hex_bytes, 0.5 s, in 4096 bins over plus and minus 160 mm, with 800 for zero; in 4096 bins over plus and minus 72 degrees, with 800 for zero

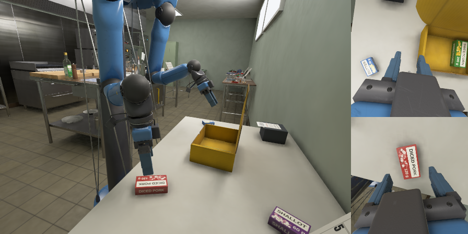R -69 299 450, 14 99 2, 14 0 -99, 84. L 219 216 901, 54 81 -23, -39 0 -92, 38. Base. Camera 400, 2 32 95, 100 -5 0

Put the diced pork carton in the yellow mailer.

8027F2B108008008001C180080080080080080097E800800800
